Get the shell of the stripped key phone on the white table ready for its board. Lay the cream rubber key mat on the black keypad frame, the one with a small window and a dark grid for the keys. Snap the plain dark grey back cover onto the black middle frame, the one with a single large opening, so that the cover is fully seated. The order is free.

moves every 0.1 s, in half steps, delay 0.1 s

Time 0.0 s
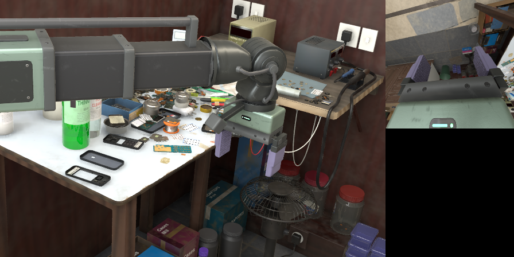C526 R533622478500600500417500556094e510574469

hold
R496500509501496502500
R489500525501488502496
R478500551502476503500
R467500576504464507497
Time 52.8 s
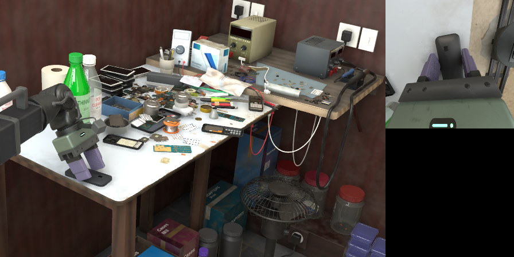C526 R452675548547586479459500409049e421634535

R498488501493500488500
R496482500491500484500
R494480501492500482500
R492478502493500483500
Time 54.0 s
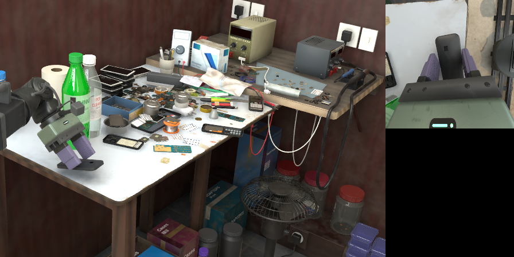C526 R446669550563572471459500409049e409634540

R506504499502500503500
R513510499504502507500
R518512499505502509500
R518514499504500511500
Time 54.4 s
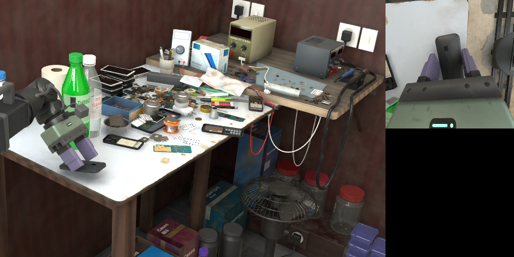C526 R448670550561575472458500409049e412634539

R515514498504500511500
R513512499506500510500
R508510498505500509500
R505510497504500507500
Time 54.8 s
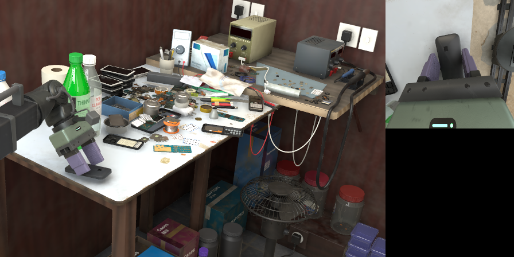C526 R451673550554580475458500409049e417634538

R503508498504500507500
R504508500504500507500
R502506499504500507500
R502506499502500503511
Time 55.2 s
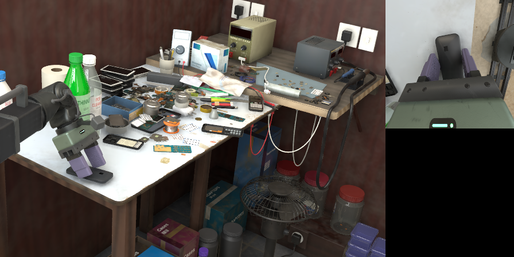C526 R452675549550584478458500409049e420634537

R502502499501500502500
hold
R500500500
hold
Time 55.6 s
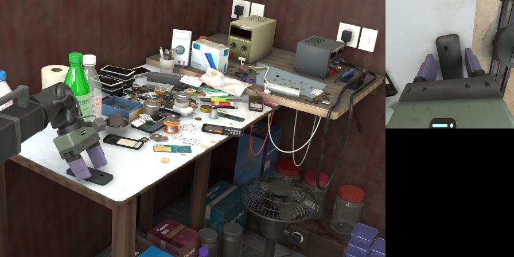C526 R453675549548585478458500409060e421634536

R498496501498500497500
R497492502495500491500
R496484500492500486500
R492480502492500482500
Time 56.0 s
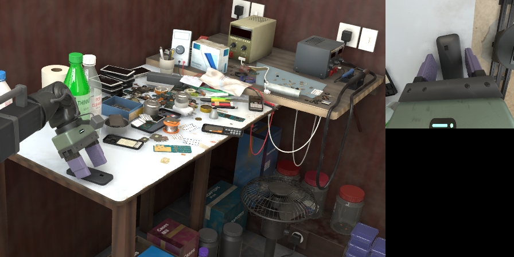C526 R452674549552582476458500409060e419634537

R481480511492500482500
R469482515491500484500
R456484520493500488500
R451486523494500490500
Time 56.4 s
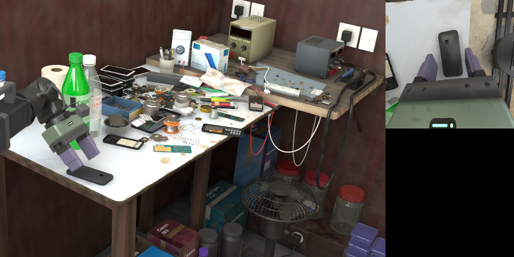C526 R447670552562573471458500409060e412634541

R458490519498500492500
R469494515499500494500
R483496507
hold
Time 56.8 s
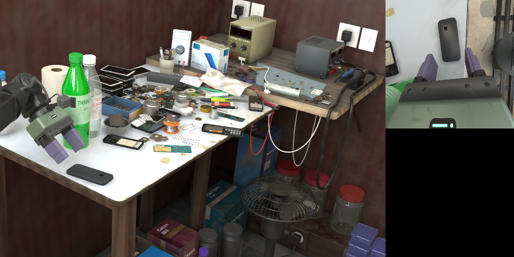C526 R438667556566569470458500409060e402634545

hold
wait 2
R500492500e501492502
R500476500e501476502
R500458500e499462503
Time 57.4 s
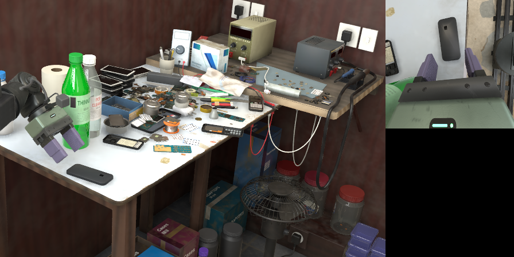C526 R438667556566569470458500409060e402633546

R500448500e497456502
R500444500e497456502
R500446500e497458504
R500450500e499458503
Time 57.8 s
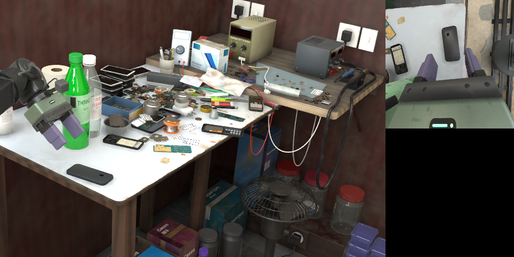C526 R438657556567568469458500409060e401624546

R500454500e503458501
R500466500e504462500
hold
hold
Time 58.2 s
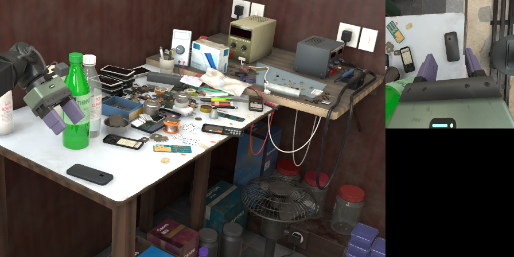C526 R438648556566569470458500409060e402614546

hold
hold
hold
hold
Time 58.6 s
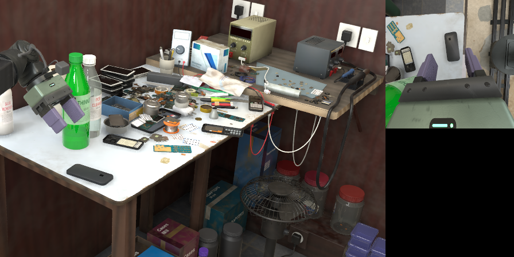C526 R438647556566569470458500409060e402614546

hold
hold
hold
hold
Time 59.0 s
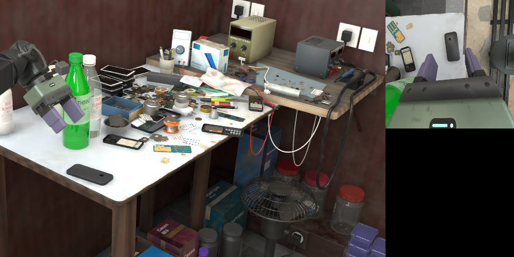C526 R438647556566569470458500409060e402614546

hold
hold
hold
hold
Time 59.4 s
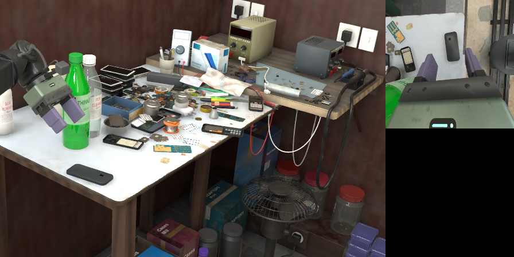C526 R438647556566569470458500409060e402614546

done
